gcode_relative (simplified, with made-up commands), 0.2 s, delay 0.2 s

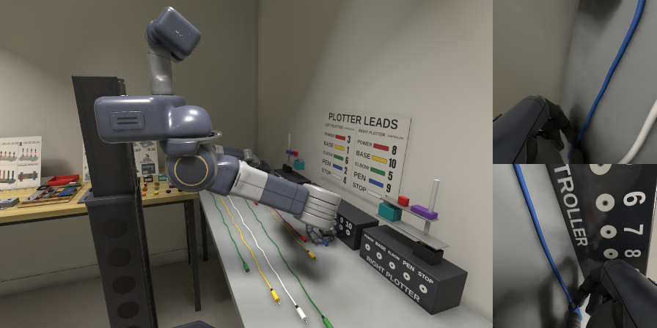R 506 -117 1, -3 -65 -76, 99 -9 4, 1, tips 17 35 106, 18 57 107, 6 43 71, -10 40 64, -21 39 57. L 560 634 2, 6 65 -75, -100 5 -4, 1, tips 17 -35 106, 19 -57 108, 6 -43 71, -10 -40 63, -21 -39 57. Base. Camera 39 -736 486, 29 92 -27, 95 -30 -1

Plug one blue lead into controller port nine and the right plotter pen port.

T1 G91 G1 X-1.1 Y3.4 Z17.2 A0.0 B0.0 C0.0 S0.3
T1 M100 (thumb) -1.6 -8.0 5.1
T1 M100 (index) -2.5 7.6 5.7
T1 M100 (middle) 0.1 0.1 -2.7
T1 M100 (ring) 0.1 0.0 -2.5
T1 M100 (little) -0.5 -0.7 -1.4
T2 G91 G1 X-2.4 Y-3.3 Z17.8 A3.0 B0.0 C0.0 S0.0
T2 M100 (thumb) -1.8 7.7 4.9
T2 M100 (index) -1.8 -6.7 5.0
T2 M100 (middle) 0.0 0.0 -1.2
T2 M100 (ring) 0.0 -0.1 -1.2
T2 M100 (little) -0.4 0.2 -1.5
